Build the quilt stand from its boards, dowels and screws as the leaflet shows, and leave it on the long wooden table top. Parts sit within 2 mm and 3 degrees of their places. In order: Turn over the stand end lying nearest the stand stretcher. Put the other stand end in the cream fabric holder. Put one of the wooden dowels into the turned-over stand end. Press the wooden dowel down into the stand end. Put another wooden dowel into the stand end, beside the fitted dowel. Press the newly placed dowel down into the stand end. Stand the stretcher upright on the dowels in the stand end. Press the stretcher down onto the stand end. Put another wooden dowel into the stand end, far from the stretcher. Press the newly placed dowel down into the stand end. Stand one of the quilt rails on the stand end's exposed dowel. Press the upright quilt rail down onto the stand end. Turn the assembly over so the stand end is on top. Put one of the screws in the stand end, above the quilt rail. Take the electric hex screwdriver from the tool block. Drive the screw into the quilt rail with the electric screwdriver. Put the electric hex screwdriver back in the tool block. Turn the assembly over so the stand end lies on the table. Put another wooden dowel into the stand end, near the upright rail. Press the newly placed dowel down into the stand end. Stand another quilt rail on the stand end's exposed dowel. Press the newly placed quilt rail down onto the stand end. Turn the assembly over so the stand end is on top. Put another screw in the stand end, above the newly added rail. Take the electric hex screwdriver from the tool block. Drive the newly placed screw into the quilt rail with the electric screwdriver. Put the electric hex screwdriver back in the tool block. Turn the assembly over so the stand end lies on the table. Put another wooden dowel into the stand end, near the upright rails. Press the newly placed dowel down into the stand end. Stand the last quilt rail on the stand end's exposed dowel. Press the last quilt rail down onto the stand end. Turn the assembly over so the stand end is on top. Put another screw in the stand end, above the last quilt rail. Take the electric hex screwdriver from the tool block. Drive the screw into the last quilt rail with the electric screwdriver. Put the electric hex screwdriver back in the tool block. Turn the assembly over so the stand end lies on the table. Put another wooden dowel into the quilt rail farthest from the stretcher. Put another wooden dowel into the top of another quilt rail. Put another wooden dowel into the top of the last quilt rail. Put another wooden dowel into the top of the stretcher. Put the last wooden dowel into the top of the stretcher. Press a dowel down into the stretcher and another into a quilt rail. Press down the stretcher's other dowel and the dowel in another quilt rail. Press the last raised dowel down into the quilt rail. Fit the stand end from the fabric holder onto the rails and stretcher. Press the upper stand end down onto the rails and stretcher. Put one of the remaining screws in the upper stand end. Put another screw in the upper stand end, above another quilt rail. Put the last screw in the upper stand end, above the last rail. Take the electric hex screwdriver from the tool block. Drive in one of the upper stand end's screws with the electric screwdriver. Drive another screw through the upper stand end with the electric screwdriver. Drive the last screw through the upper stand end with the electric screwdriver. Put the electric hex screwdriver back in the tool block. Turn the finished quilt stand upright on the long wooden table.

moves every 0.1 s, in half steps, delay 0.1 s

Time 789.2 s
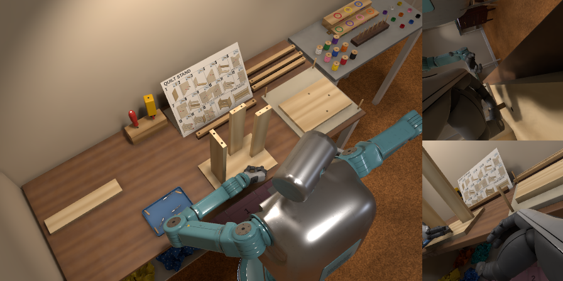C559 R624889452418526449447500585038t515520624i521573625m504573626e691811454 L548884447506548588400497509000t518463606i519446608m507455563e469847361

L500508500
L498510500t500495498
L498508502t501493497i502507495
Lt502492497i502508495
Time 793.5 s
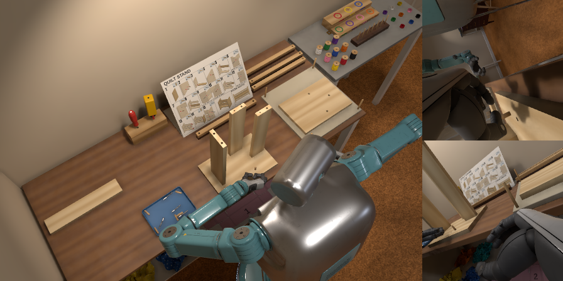C559 R621889443418526449447500585038t515520624i521573625m504573626e687811442 L544882432507548587400497509006t518468606i518438608m506457574e463847344

B484523500
B494510500
hold
hold
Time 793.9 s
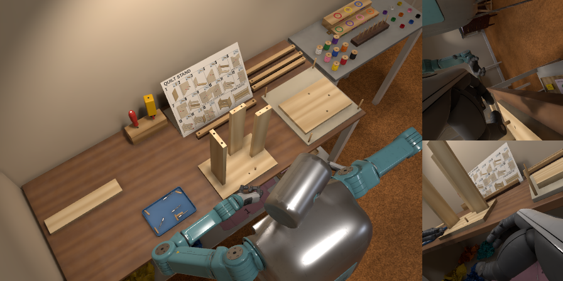C559 R617889433418526450448500585038t515520624i521573625m504573626e684811435 L541882422507548587400497510006t518468606i518438608m506457574e460847337

hold
hold
hold
hold
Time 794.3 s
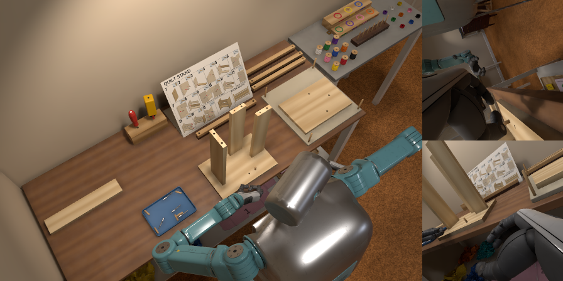C559 R617889434418526449448500585038t515520624i521573625m504573626e684811436 L541882423507548587401497510006t518468606i518438608m506457574e461847338

Rt506503501i500505501m500502500
Rt530517498i501523499m500514503
Rt548538485i503546491m500539501
Rt545556468i504554480m500560490
Rt518563456i504541478m500559478
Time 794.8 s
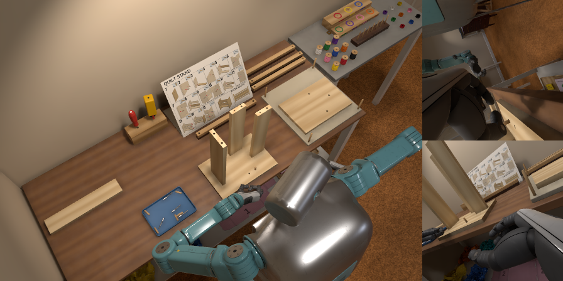C559 R617889434418526449448500585045t555544618i523608622m504600629e684811435 L541882423507548587401497510006t518468606i518438608m506457574e461847337

Rt494549462i503525479
Rt486528479i501507493m501516487
Rt492509494i499499502m500507493
Rt496493506i493473520m499480512
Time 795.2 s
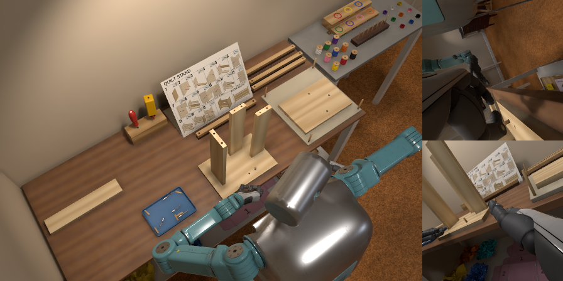C559 R617889434418526449448500585028t561601575i526640601m504649607e684811435 L541882423507548587401497510006t518468606i518438608m506457574e461847337

Rt492478512i491442527m499426515
Rt482464511i493422519m502400482
Rt470456500i497442504m503423454
Rt473464494m503467455
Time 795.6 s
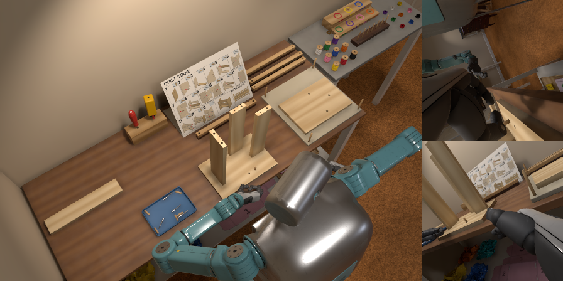C559 R617889434418526449448500585000t546575588i516571629m504559608e684811435 L541882423507548587401497510006t518468606i518438608m506457574e461847337

Rt481477496i500490498m501494479
Rt491490497i500495499m500499494
Rt496495498i500496499
Rt498498498i501495498
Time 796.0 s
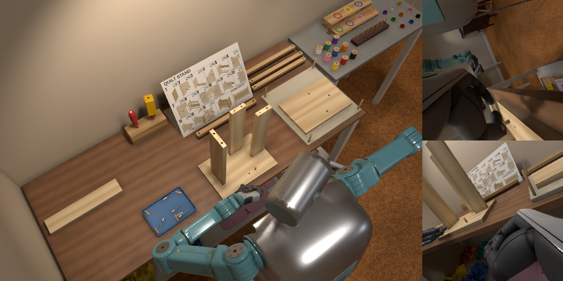C559 R617889434418526449448500585000t523546582i516552626m506544575e684811435 L541882423507548587401497510006t518468606i518438608m506457574e461847337

hold
hold
Ri500497499e495498508 Le500500500
hold
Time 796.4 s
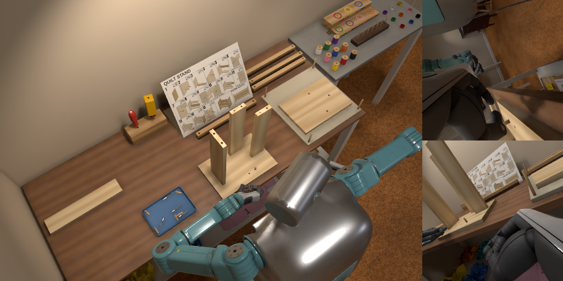C559 R617889434418526449448500585000t521545581i517548624m506544575e684811436 L541882423507548587401497510006t518468606i518438608m506457574e461847337

hold
Ri500499500
hold
Ri500501501e498498504
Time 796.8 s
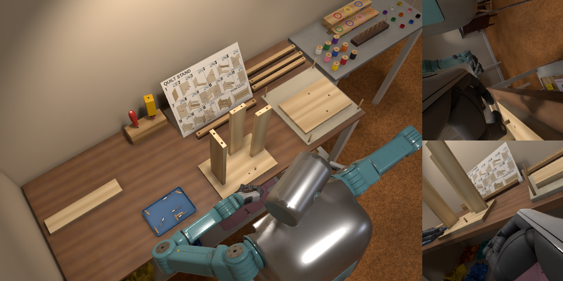C559 R617889434418526449448500585000t521545581i518546624m506543575e684811436 L541882423507548587401497510006t518468606i518438608m506457574e461847337

Ri500502501
Re493500509 Le500500498
hold
hold
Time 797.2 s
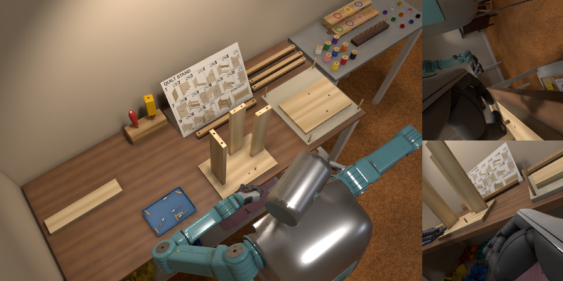C559 R617889434418526449448500585000t521544581i518548625m506543575e683811438 L541882423507548587401497510006t518468606i518438608m506457574e461848337

hold
R482494504508496497500e493490509 Le500500502
R459488507517492493500
R437482509523488490500
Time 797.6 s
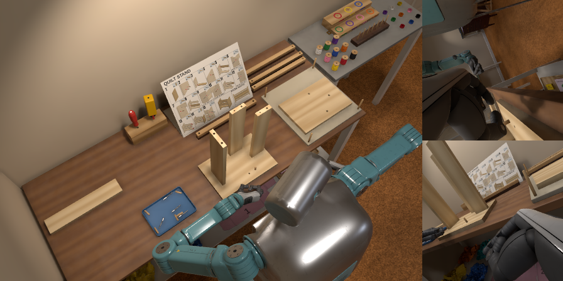C559 R615889434419529449446498584000t521544581i518548625m506543575e682809439 L541882423507548587400497510006t518468606i518438608m506457574e461848337

R418474515531486487500
R406470516535484485500
R400470518540482483500
R398470517540482483500
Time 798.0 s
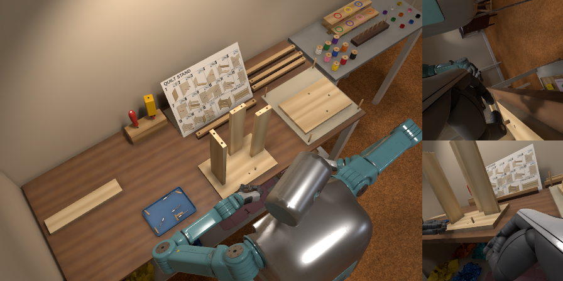C559 R598884437428548449436485576000t521544581i518548625m506543575e680805441 L541882423507548587401497510006t518468606i518438608m506457574e461848337

R396470517542482483500
R396470515542482483500
R396470515540482483500
R396470515540482483500
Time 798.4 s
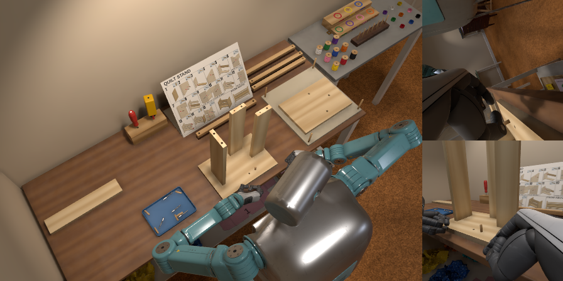C559 R576879441442570458424473560000t521544581i518548625m506543575e680813441 L541882423507548587400497510006t518468606i518438608m506457574e461848337

R398470517540482483500
R398472519540482483500
R404478516537484485500e413604535
R429500510529488488500e426572526
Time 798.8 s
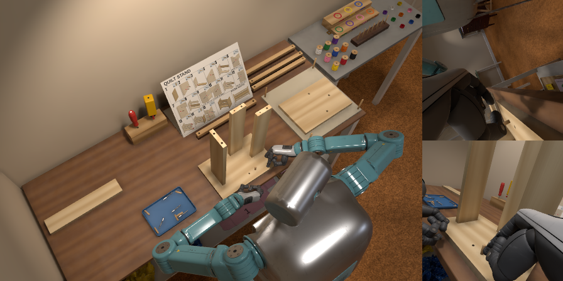C559 R555873444456586473414468540000t521544581i518548625m506543575e667837446 L541882423507548587401497510006t518468606i518438608m506457574e461848337

R459522505517494493500
R486530501508498497500
R498528502
R500516500
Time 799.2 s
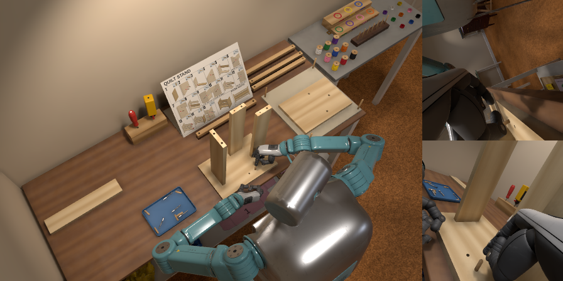C559 R548877446461590482411468533000t521544581i518548625m506543575e661844447 L541882423507548587401497510006t518468606i518438608m506457574e461847337

hold
hold
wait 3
R502500502
hold
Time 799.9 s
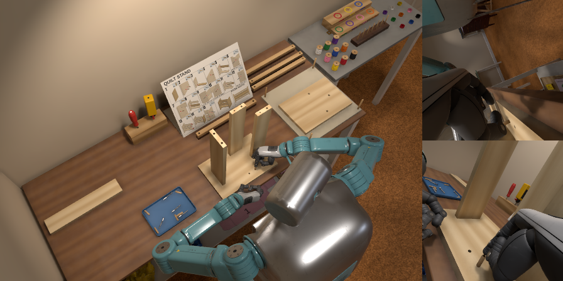C559 R548879446461590482411468533000t521544581i518548625m506543575e661844446 L541882423507548587401497510006t518468606i518438608m506457574e461847337

R500500502
hold
hold
hold
R498506500
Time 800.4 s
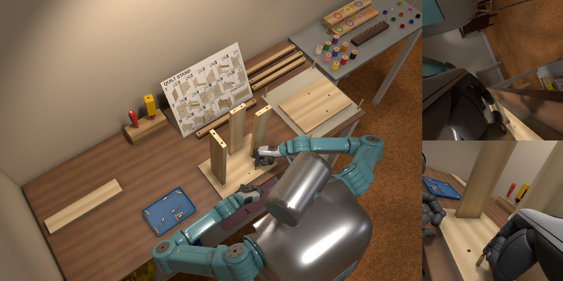C559 R548879446461590482411468533000t521544581i518548625m506543575e661844446 L541882423507548587401497510006t518468606i518438608m506457574e461847337

R498510498
R498514498
R500514500
R500516500
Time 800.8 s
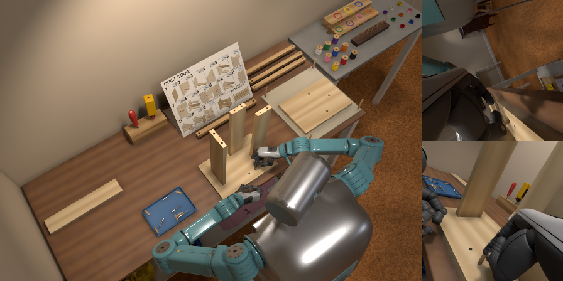C559 R548881446460590482411468533000t521544581i518547624m506543575e661845446 L541882423507548587401497510006t518468606i518438608m506457574e461847337

R502518500
R502522500i499501500
R502526500
R502528498
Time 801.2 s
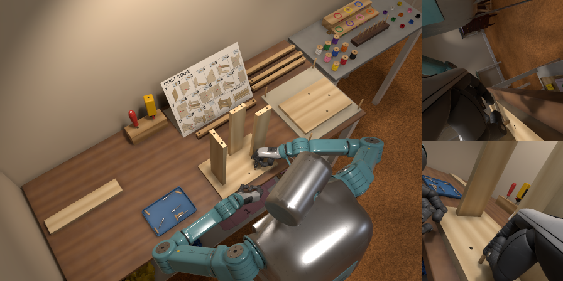C559 R547882446460590482412467533000t521544580i517546624m506543575e661846446 L541882423507548587401497510006t518468606i518438608m506457574e461847337

R502530498
hold
Ri499503501
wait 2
R502518500i499504501
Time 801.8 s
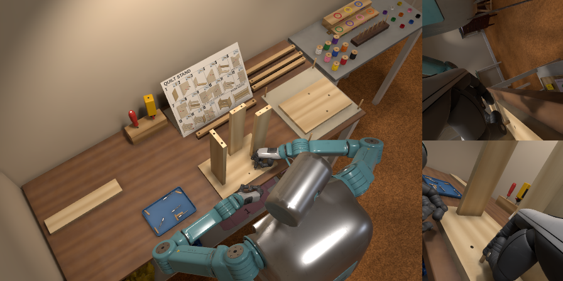C559 R547882446459590482412466533000t521544580i517547624m506543575e661846445 L541882423507548587401497510006t518468606i518438608m506457574e461847337

R502510500
R500504500
R500496500i499504501
R500480500i499505501
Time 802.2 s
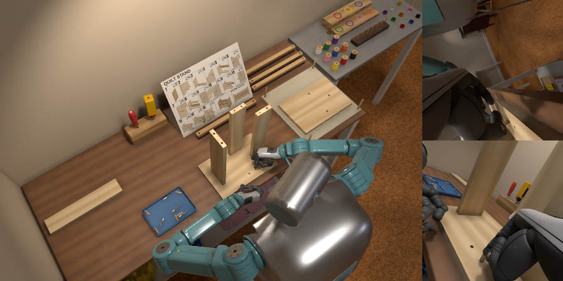C559 R547882446461590482411468533000t521544580i517547624m506543575e661846446 L541882423507548587401497510006t518468606i518438608m506457574e461847337

R500464500
R500460500i499503501
R500466502i500501501
R500480500
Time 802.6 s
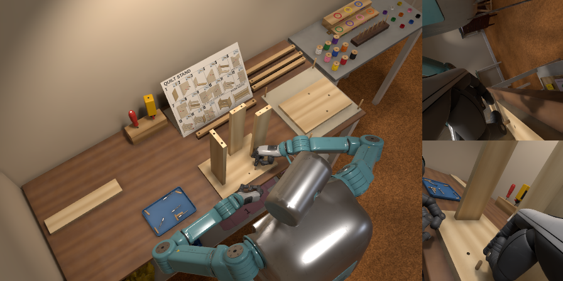C559 R548875446461590482411468533000t521544580i517549625m506543575e661843448 L541882423507548587401497510006t518468606i518438608m506457574e461847337

Ri500499500
hold
hold
B497502497
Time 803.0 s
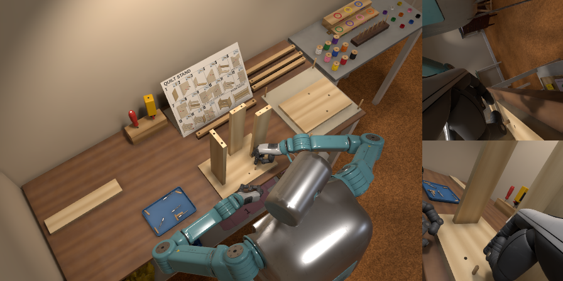C559 R548874446461590482411468533000t521544580i517548625m506543575e661843448 L541882423507548587401497510006t518468606i518438608m506457574e461847337

B489510488
B477520476
B467529465
B461535458
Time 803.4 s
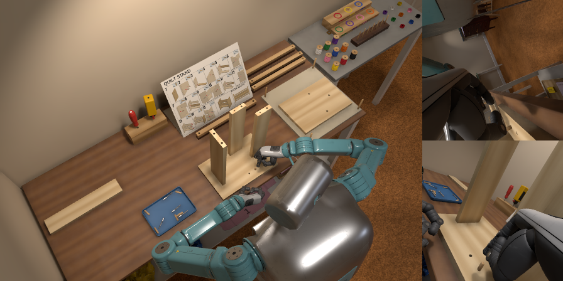C559 R552874439460590483413468537000t521544580i517547624m506543575e666843431 L544882417511548587401497515006t518468606i518438608m506457574e459847334

B459538456
B461536459
B467529465
B477520475
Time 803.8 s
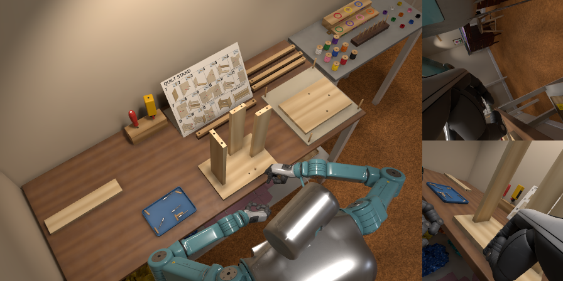C559 R561873418458590489418468548000t521544580i517547624m506543575e673843398 L550882397522548585404497527006t518468606i518438608m506457574e456847327

B489510488
B498506494
B501511489
B501522479
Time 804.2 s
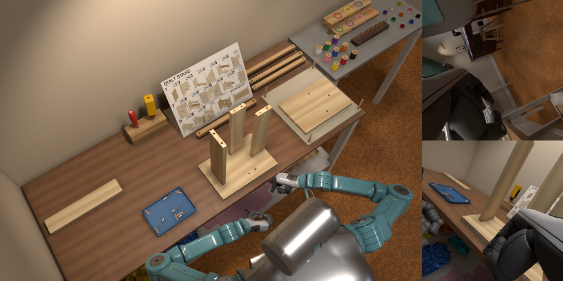C559 R563874413458590491420468552000t521544580i517547624m506543575e673843390 L552882393526548584405497531006t518468606i518438608m506457574e454847327

B500534468
B500544459
B500552451
B500558445
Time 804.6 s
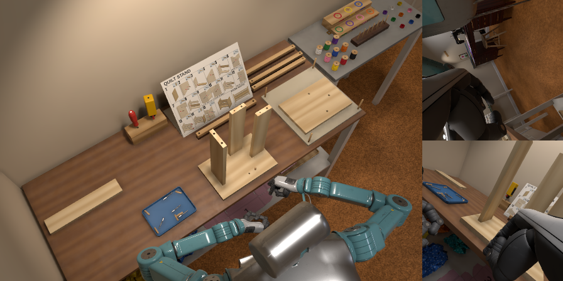C559 R560874408457590495426468560000t521544580i517547624m506543575e666843371 L546882389534548581409497541006t518468606i518438608m506457574e441847335

B501563440
B501566438
B502566437
B502565438
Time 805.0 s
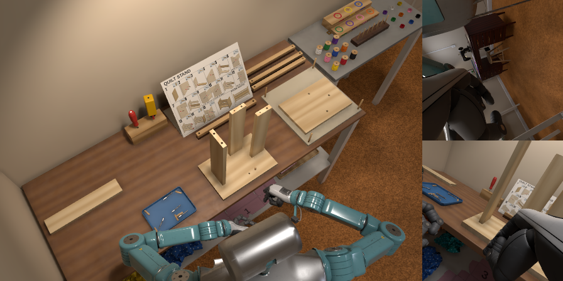C559 R553874400457590503438468572000t521544580i517547624m506543575e650843344 L536882383548548573418497557006t518468606i518438608m506457574e422847350

B501562441
B501557445
B501551452
B501543459
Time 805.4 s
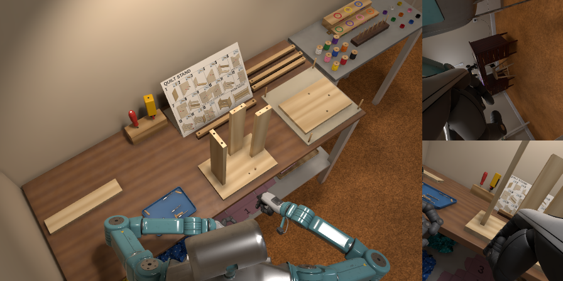C559 R544874393458590511453468582000t521544580i517547624m506543575e632843322 L524882380562548562430497571006t518468606i518438608m506457574e408847366

B500533468
B500523478
B499512489
hold
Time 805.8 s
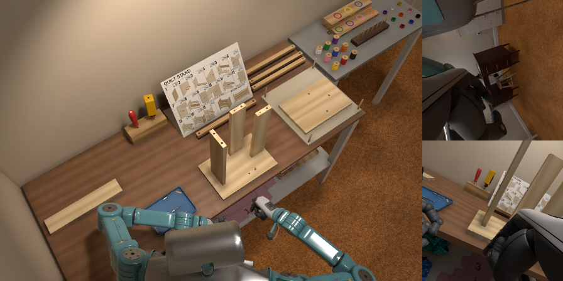C559 R540874391459590514459468586000t521544580i517547624m506543575e622843314 L520882379566548558435497576006t518468606i518438608m506457574e402847374

hold
hold
hold
hold
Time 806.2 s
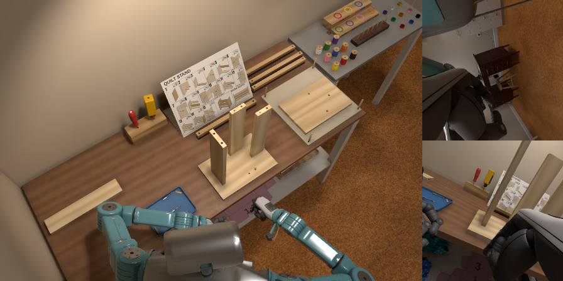C559 R540874391459590514459468586000t521544580i517547624m506543575e623843314 L520882379566548558435497576006t518468606i518438608m506457574e403847374

hold
hold
Lt500501501i499499502m500500501
Lt500506509i499490511m500499510
Lt501519517i498475517m499486534
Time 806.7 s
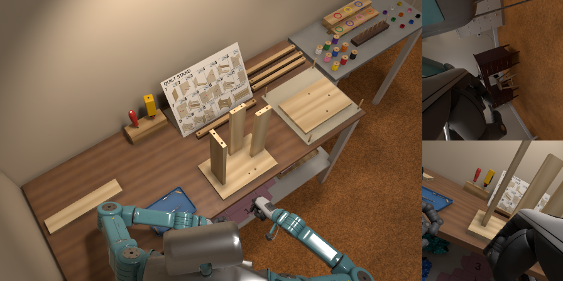C559 R540874391459590514459468586000t521544580i517547624m506543575e623843314 L520882379566548558435497576009t518470609i517435612m506457576e403847374

Lt499536516i502464513m498456548
Lt500536508i502469504m498442538
Lt498524500i503486500m500458517
Lt498510498i503494499m500477501
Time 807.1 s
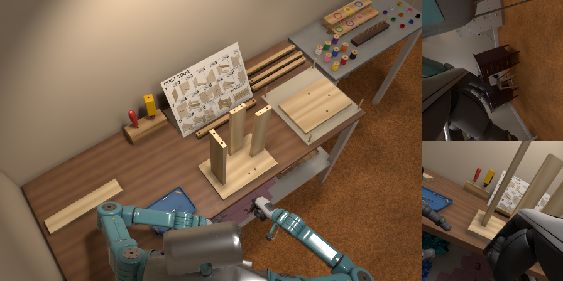C559 R540874391459590514459468586000t521544580i517547624m506543575e623843314 L520882379566548558435497576093t517509624i519397625m504405626e403847374

Lm500489500
Lm500492500
Lm500496500
hold
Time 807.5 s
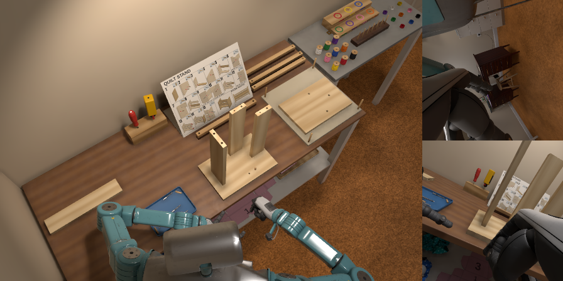C559 R540874391459590514459468586000t521544580i517547624m506543575e623843314 L520882379566548558435497576096t515512623i521395624m504394626e403847374

L494496505496498502500t500491501i500505501m500505499
L483488515488494505500m500505500
L468478527477492510500i500505501m500505500
L450468540467488513500i500505500m500506500
L440462549458484517500t500499500i500501500m500501500e468396527
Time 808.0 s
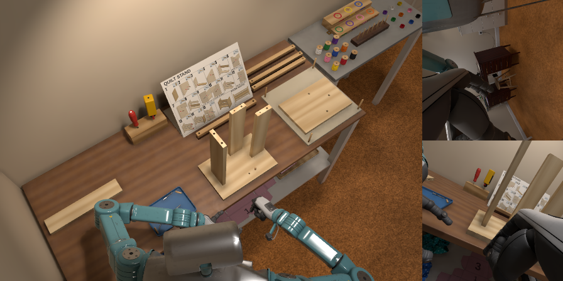C559 R540874391459590514459468586000t521544580i517547624m506543575e623843314 L515879383561558554432502574088t516503624i521400626m504399625e398837377

L435460555454482520500t500493501i500504500m500502500
L433458558452480520500t499500500i500501500m500502500
L431456560450480520500
L431454558450482520500t500503500
